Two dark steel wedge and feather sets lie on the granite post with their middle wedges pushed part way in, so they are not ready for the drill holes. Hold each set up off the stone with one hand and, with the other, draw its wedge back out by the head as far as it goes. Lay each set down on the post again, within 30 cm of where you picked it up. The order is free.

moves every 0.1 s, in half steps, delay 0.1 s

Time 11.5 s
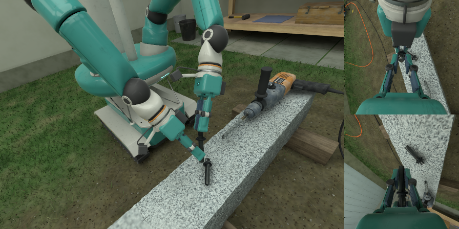C538 R504594328558577476469549581013e431492363 L508579339474578443469549581017e513495432

L501492503500500500516
hold
hold
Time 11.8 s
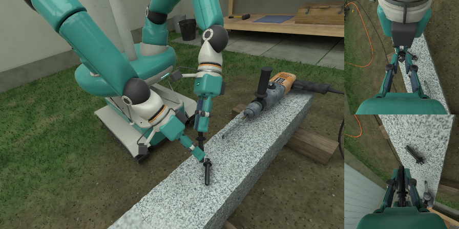C538 R504594328558577476469549581013e431492363 L508579339474578443469549581017e513494432

hold
hold
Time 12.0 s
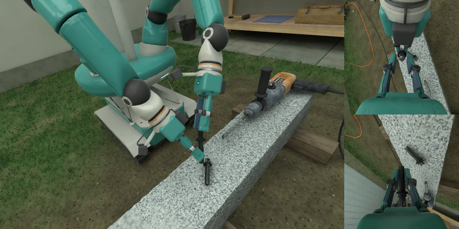C538 R503595328558578475469549582013e431492363 L508578339475578443469549581032e513494432

hold
hold
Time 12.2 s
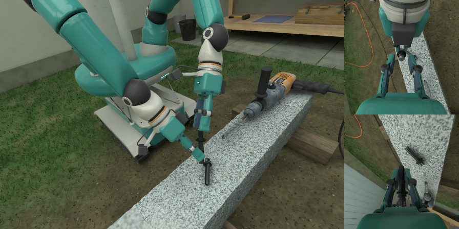C538 R503595328558578475469549582013e431492362 L508579339474578443469549581033e513494432

hold
L514480509
L532460512499500497500
